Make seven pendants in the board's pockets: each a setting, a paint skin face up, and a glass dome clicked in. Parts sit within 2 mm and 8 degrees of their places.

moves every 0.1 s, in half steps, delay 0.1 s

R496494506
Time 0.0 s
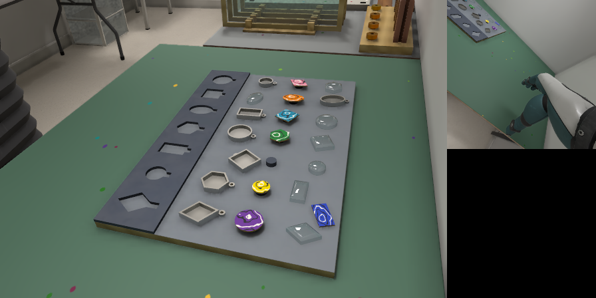C536 R373546281500600500598500480096t515488623i521606624m504606625r487607622l472604602e296467336

Rm500498500
Ri498500500m500481499r500489501l500498501
Ri496500500m500456485r500458494l502476507
Ri495500500m502444462r502436467l506446496
Rm502457456r503448447l507438468
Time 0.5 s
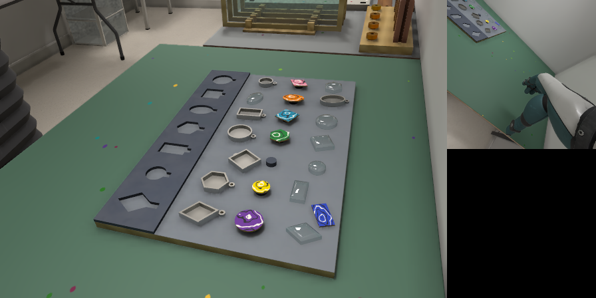C536 R373546281500600500598500480087t515488623i518605624m504574618r487579621l473591608e296466336

Ri498500500m502481467r502476454l504461454
Rr501496475l502487462
Rm500499494r500500493l500501483
Rm500500496
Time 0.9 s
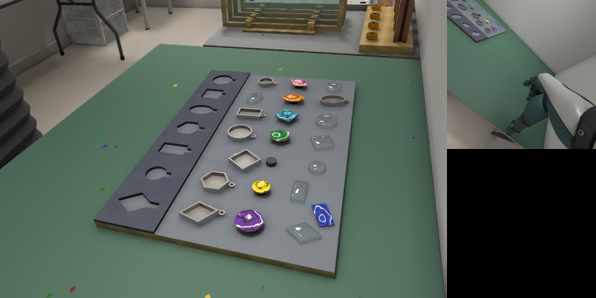C536 R373546281500600500598500480072t515488623i516605624m506544578r490540568l478539562e296466336

Rr500500498 B503499505
Rl501500499 B511498516
B522496532
B532495547
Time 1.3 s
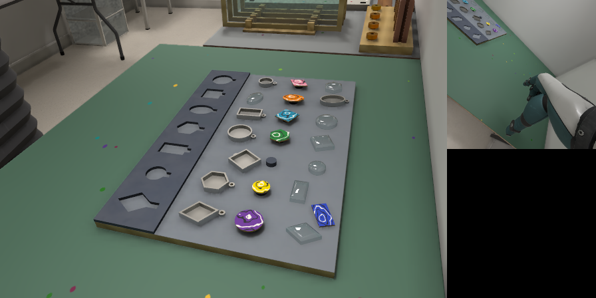C536 R379545283501600500599499483072t515488623i516605624m506544575r490540566l479539560e299467335

B540493560
B545493568
B548493571
B547493569
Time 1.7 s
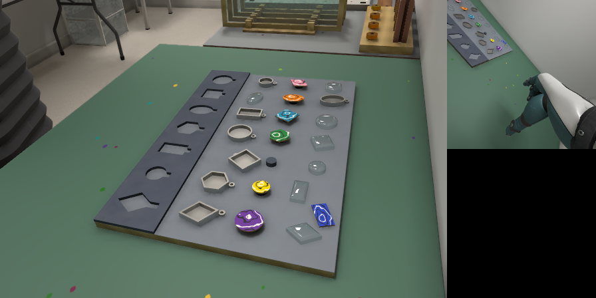C536 R434547293500600501600500503072t515488623i516605624m506544575r490540566l479539560e346467329

B543493564
B537494556
B527496542
B517498526
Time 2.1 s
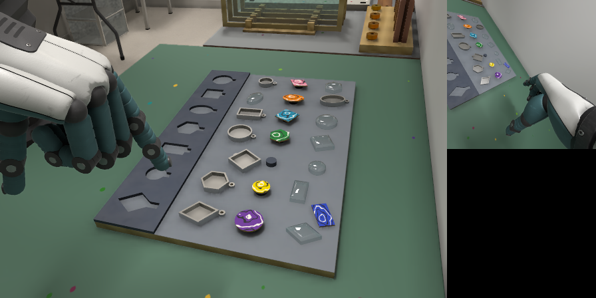C536 R473547309499600500598501518072t515488623i516605624m506544575r490540566l479539560e376466331

B507499511
R482490504
hold
hold
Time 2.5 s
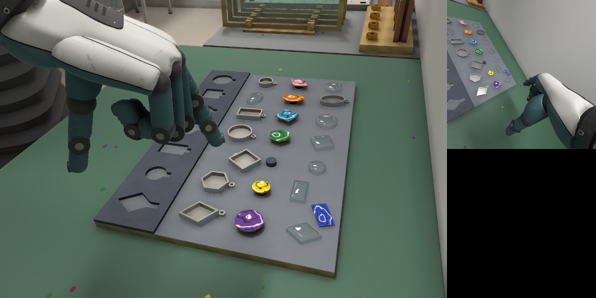C536 R479546313500600500598500521072t515488623i516605624m506544575r490540566l479539560e386466332

hold
hold
hold
hold
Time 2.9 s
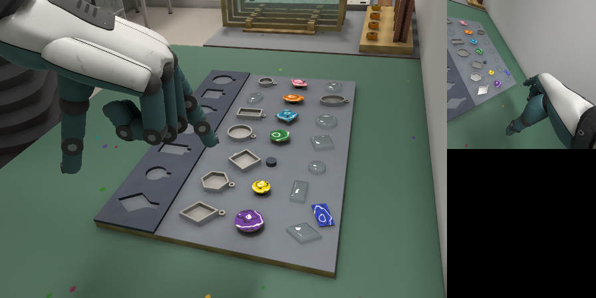C536 R479546313500600500598500521072t515488623i516605624m506544575r490540566l479539560e386467332

hold
R497494512499496498500t500502501i500498501
R506494522497492499500t500512501i499489501
R515496531495488498500i499489501
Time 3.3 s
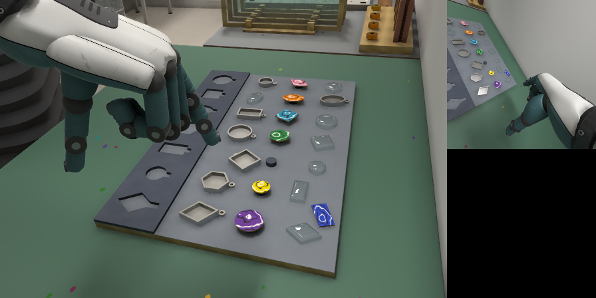C536 R480546314500600500597500523068t515490624i515602625m506544575r490540566l479539560e385471332

R520496537495486498500t500513501i500487499
R524496542492482497500i500487490
R530496550492480497500t500503498i501486484
R532496553492478497500t500506493i501489484
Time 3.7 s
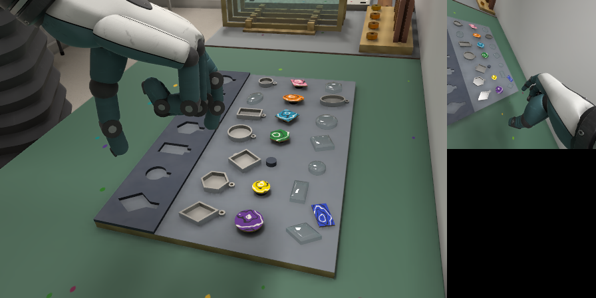C536 R484546320502600496595500533046t515503625i515584620m506544575r490540566l479539560e385482334

R533496555492478497500t500510486i501493491
R534496553491478495500t500511483i500497497
R533496551491478495500t500510487i500498499
R533496551491478495500t499500501i500497499m500500499l500500499
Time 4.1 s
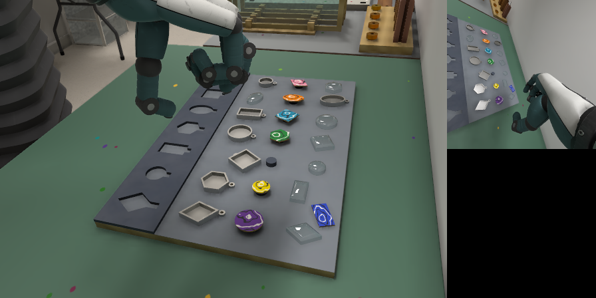C536 R493546331506599490588500548029t516516608i516575607m506544575r490540566l479539560e392498342

R531496552493478494500t500499501i500499500
R531496552493478494500t501501498
R533496551493478494500t501506495i500498500m500500499r500501499l500500499
R533496551493478494500t500502497i500501500m500500501r500501500l500500501
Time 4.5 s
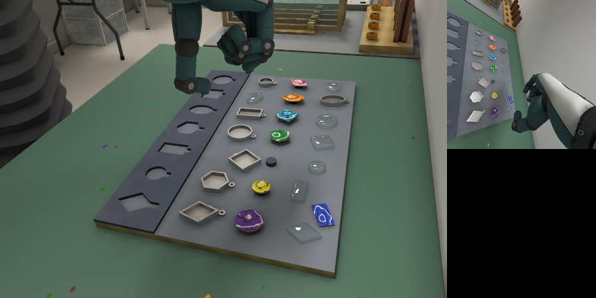C536 R500546341511598486579500561026t516518607i516574607m506544574r490540566l479539559e400505350

R533496551493478494500t500502499i500501500m500500501
R528496544495480494500r500500501l500500501
R523496538496484495500
R517496532496486495500
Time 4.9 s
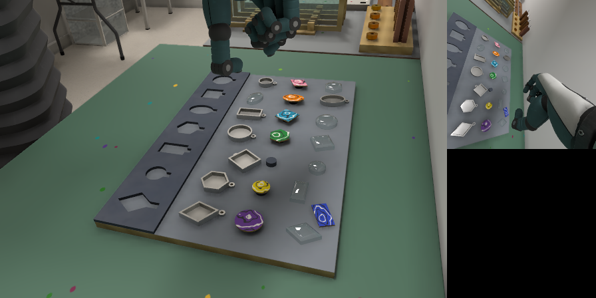C536 R507546349516597484570500572025t516520606i516575607m506544575r490540566l478539560e407509358

R515496526496488497500
R509494520498492496500
R507496514499496498500
R502496508499498498500
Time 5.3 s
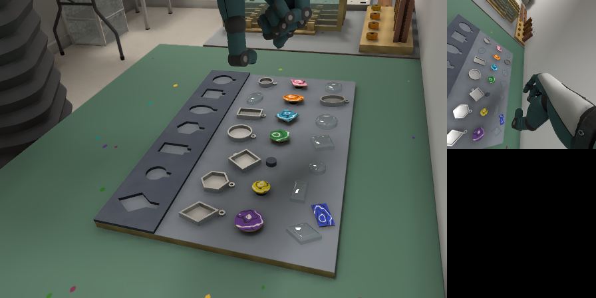C536 R509546353519597484565500576025t516520606i516575607m506544575r490540566l478539560e410510362

R501496506
R497498504
hold
hold
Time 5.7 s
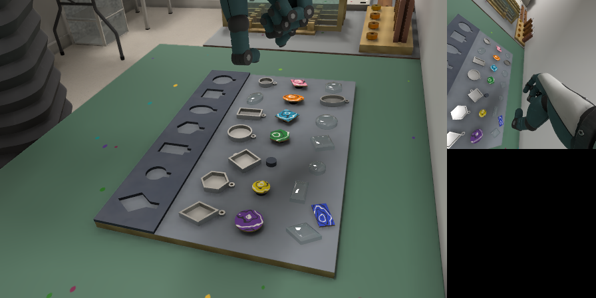C536 R510546354519597484565500576025t516520606i516575607m506544575r490540566l478539560e411510362

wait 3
R496494502
R495492504
hold
hold
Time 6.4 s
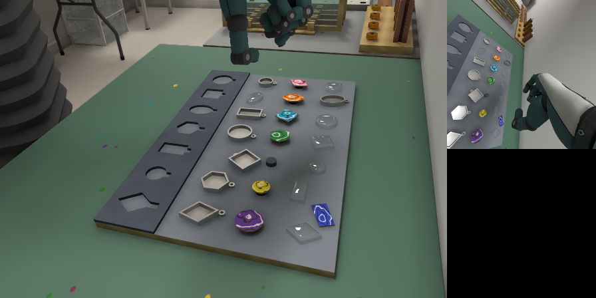C536 R510545354519597484565500576025t516520606i516575607m506544575r490540566l478539560e411510362

hold
R492506511501500502500t499496501i499504500
R484522523502504504500
R478542542505508506500
R472556553509512509500t500498500
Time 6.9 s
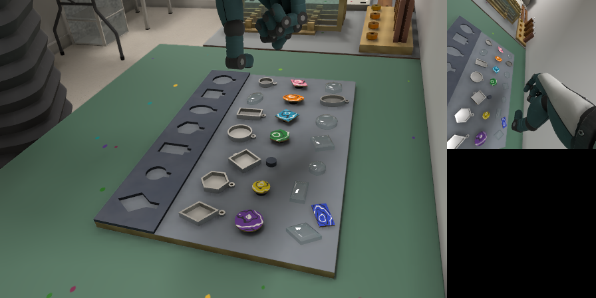C536 R508549357517597484566500575030t516517607i516578607m506544575r490540566l478539560e409511362

R469562557510512511500
R468564558510514511500
R468564558509514509500
R467566560511514508500
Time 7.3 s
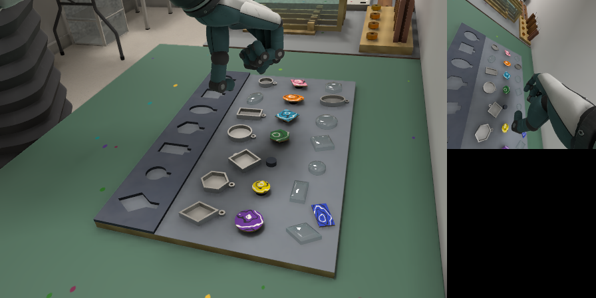C536 R501563370508599490574500568031t516515607i516579607m506544575r490540566l478539560e403521367

R468566559511512508500
R469562557511512508500
R473554550511510508500
R477542540507510506500
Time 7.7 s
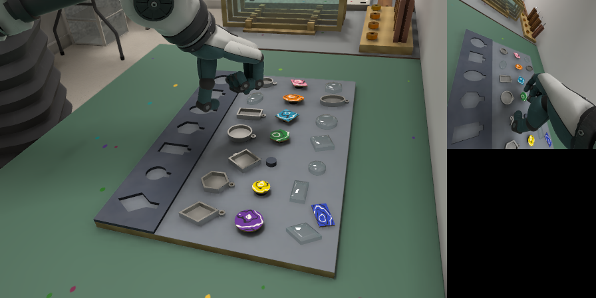C536 R496575380503600497579500562031t516515607i516579607m506544575r490540566l478539560e399527371

R486526527504506505500
R491516518
R497506508
R497502504
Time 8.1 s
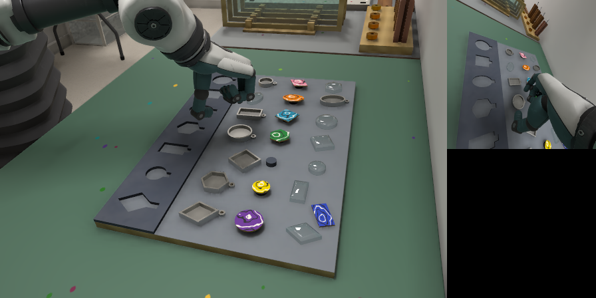C536 R494581385500600500581500559031t516515607i516579607m506544575r490540566l478539560e396531375

hold
R498496501500502500500
hold
hold
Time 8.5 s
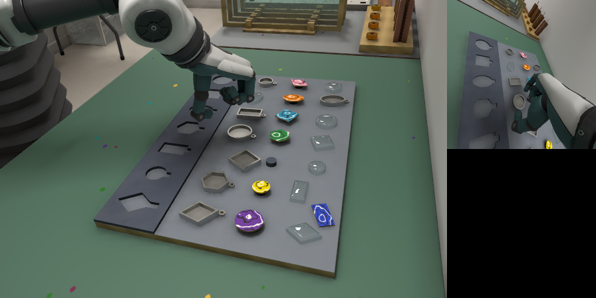C536 R494581385500600500581500559031t516515607i516579607m506544575r490540566l478539560e396531376

hold
R518508500
R534520497500502500500
R530534499
R513540500
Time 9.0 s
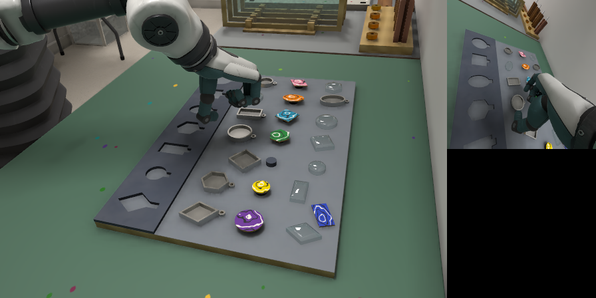C536 R497583384500600500581500558031t516515607i516579607m506544575r490540566l478539560e400530379

R499540503
R496530502
R496522500
R498512501
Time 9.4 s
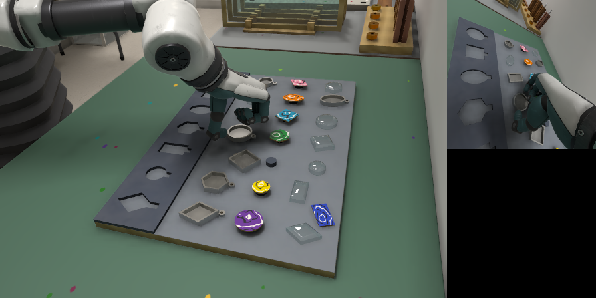C536 R499592384500600500582500558031t516515607i516579607m506544575r490540566l478539560e404530383

R498506501
hold
hold
R499496503t501505499i501495500
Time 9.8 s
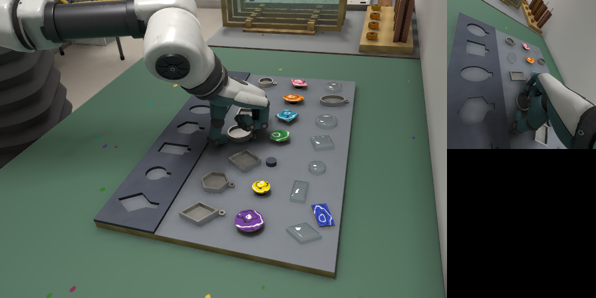C536 R499594384500600500582500558031t516515607i516579607m506544575r490540566l478539560e404530383

R501494502
hold
Rt500504500i500495500
Rt499500500i500499500m500500499r500500499l501500499
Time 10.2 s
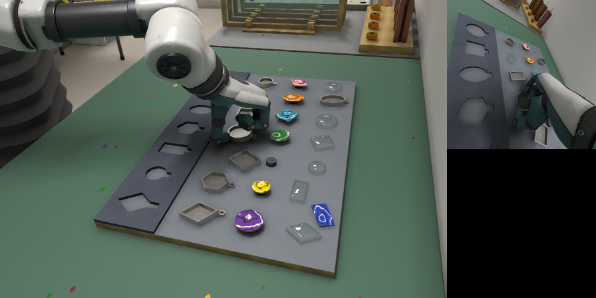C536 R499594384500600500582501558025t517519606i517574607m506544575r490540566l478539560e404530383

Rt500502499i500497499m500500497r500500497l501500497
Rt500503499
Rt501504499i501496499m500500497r500500497
Rm500500497r500500497l500500497
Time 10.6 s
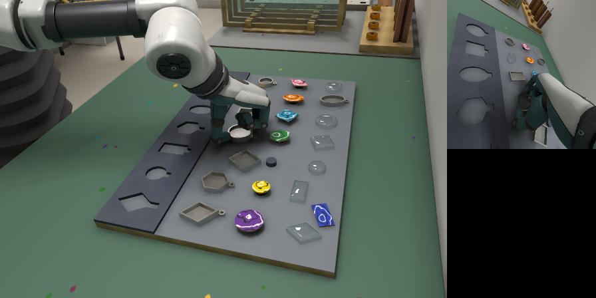C536 R499594384500600500582500558024t516520606i517573607m506544572r490540563l479539557e404530383

R498492501m500500497
R496486502i500496499m500500497r500500497
R497476504m500500497r500500497l500501498
R496466506
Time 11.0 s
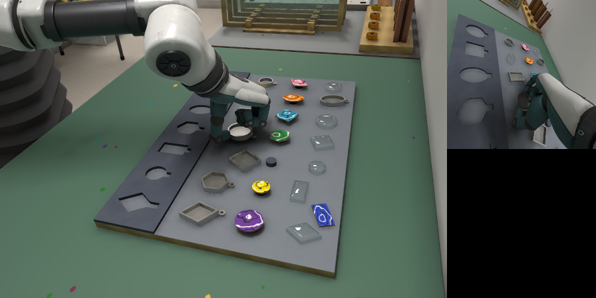C536 R499592384500600500582500558023t517520606i517573607m506544568r490540561l479539555e404530383

R495464518m500500497r500501498l500501498
R491468537500498500500
R488478563500496500500
R485488585500494500500r500501499l500501499
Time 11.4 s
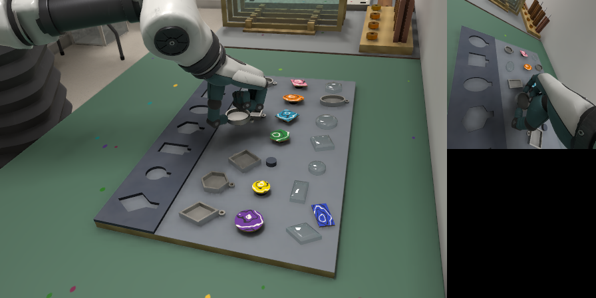C536 R498587389500600500581500558023t517520606i517573607m506544565r490541558l478541553e402531382

R483496599500494500500
R483498603500494500500
R483496603500494500500
R483496603500494500500
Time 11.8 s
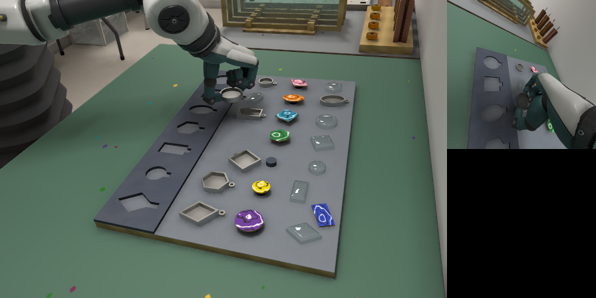C536 R496586408500600500579500562023t517520606i517573607m506544565r490542558l478542552e399536393

R484496601500494500500
R483496603500494500500
R485496594500494500500
R487500579
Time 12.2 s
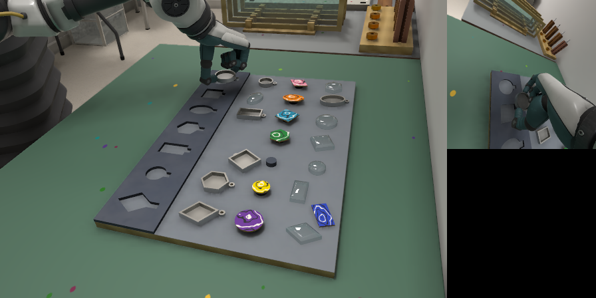C536 R493586430500600500576500565023t517520606i517573607m506544565r490542557l478542552e397540411

R489504556500496500500
R491508537
R496506520
R497504508
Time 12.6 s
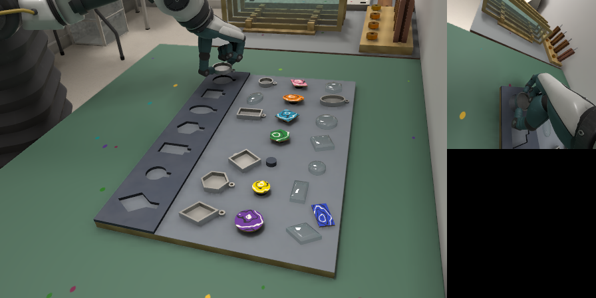C536 R492588439500600500575501566023t517520606i517573607m506544565r490542557l478542552e396540417

hold
hold
hold
R497508499
R499518498
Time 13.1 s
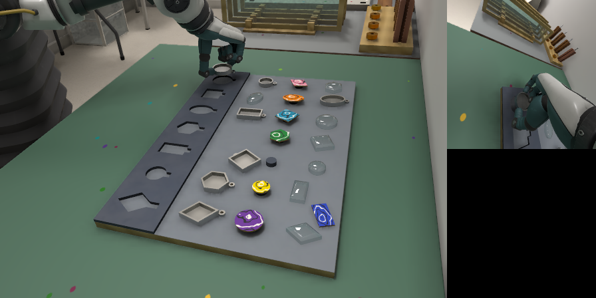C536 R492588439500600500575500566023t517520606i517573607m506544565r490542557l478542552e396540418

R499520498
R500512500
R496506502
R496502502499498498500
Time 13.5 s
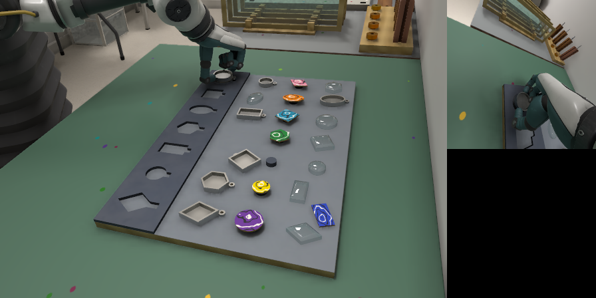C536 R492592438500600500575501567023t517520606i517573607m506544565r490542557l478542552e397540418

R494498501
R494498501t499502499i500497499
R494498501t500501500i500499500
Rt500499500i500501500
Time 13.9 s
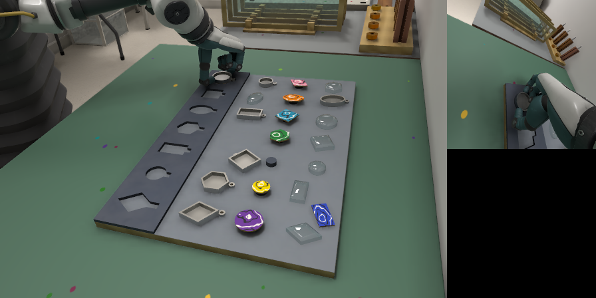C536 R491593438500600500574500567023t517520606i516573607m506544565r490542557l478542552e396540417

Rt499497500i500503500
Rt498496500i500503500
hold
Rt500498500i499502500
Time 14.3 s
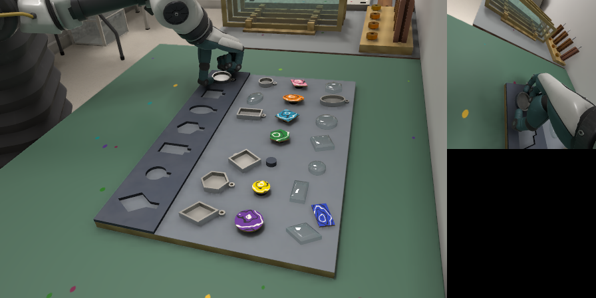C536 R491593438500600500574500567028t516517606i517576607m506544565r490542557l478542552e395540417

Rt501499500i499502500
Rt502499500
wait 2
R498490501t501499500
R498482501
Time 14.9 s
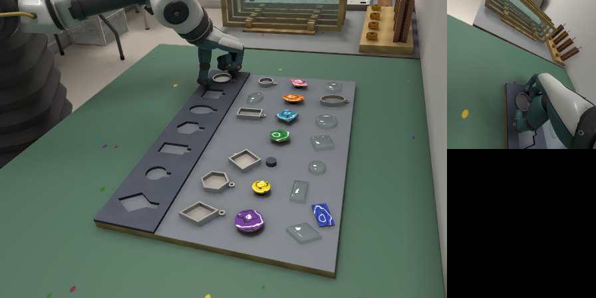C536 R491593438500600499574500567029t517517607i516578607m506544565r490542557l478542552e396540417

R503472501500502500500t500499500m500500502r500499502l500499501
R506470499500504500500t500505500i501495501m500500509r500498509l501498508
R523470493502508499500
R542478487500514500500m500500507
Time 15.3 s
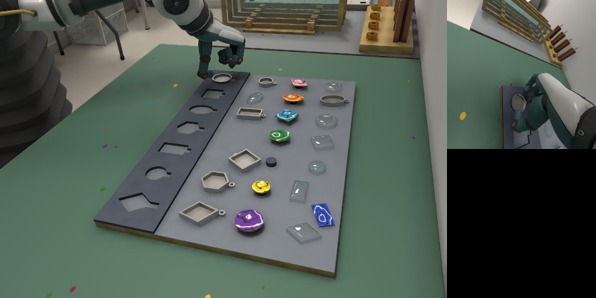C536 R492588438500600500575500566027t517518607i516576608m506544570r491540563l479540556e396540418

R568486476500520500500t499502499i500498499m500500502r500501501l500500501
R583494474500524500500i500499500r500501500
R580498473499524498500t499500499i500497499
R563502479499520498500t500502500i500495499m500500497r500500498l500500498
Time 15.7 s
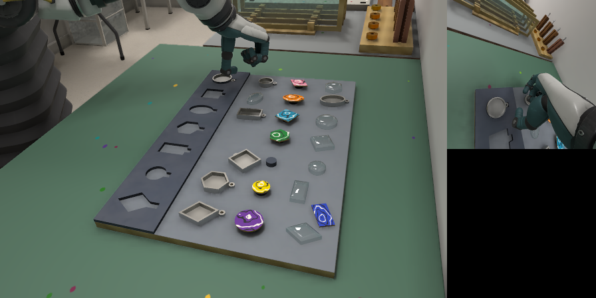C536 R506586433500600500584500555022t516521606i517573608m506544574r490540566l479539559e406534417

R541506487499514498500t501500500i500501500m500500501r499500500l500500501
R522508494499508498500i500502501m500500501l500500501
R508506498499504498500r500500501
Ri500501500
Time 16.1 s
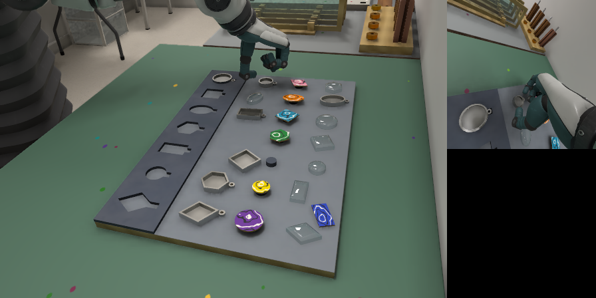C536 R514588430500600500588500547021t517522606i517572608m506544574r490540566l478539560e415528417

R498498501
R498498501500500500500
hold
hold
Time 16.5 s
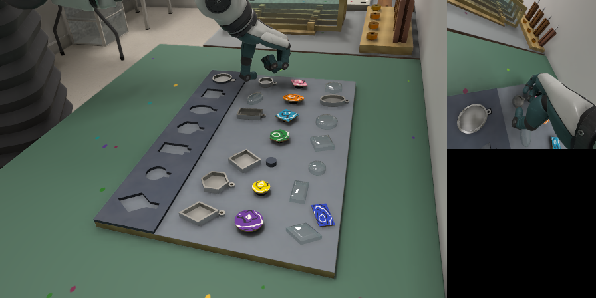C536 R514589430500600500588500547022t517521606i517573607m506544574r490540566l479539560e415528417

hold
R499506503500492500500
R500518504500484500500
R502520504500486500500
R498516501t500505500i500495500
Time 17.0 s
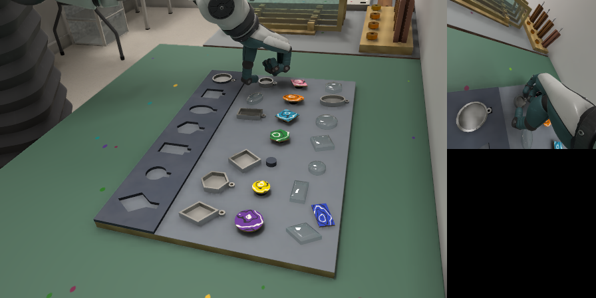C536 R515591431500600500585500553022t517521606i517573607m506544574r490540566l479539560e417526417

R498508501
R496504502
Ri500495500
R496498502t500499500i500498499m500500499
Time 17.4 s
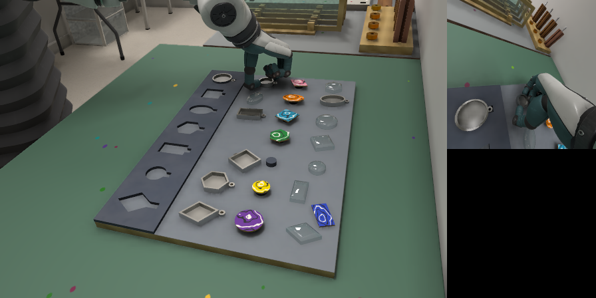C536 R515594431500600500584500554016t517525606i517568608m506544574r490540566l479539560e419525417

Rt500501499i501497498m500500497r500500497l500500497
Rl501500497
Rt500504499i500496499m500500497r500500497
Ri500496500m500500497r500500497l501501498
Rm500500497l500500498
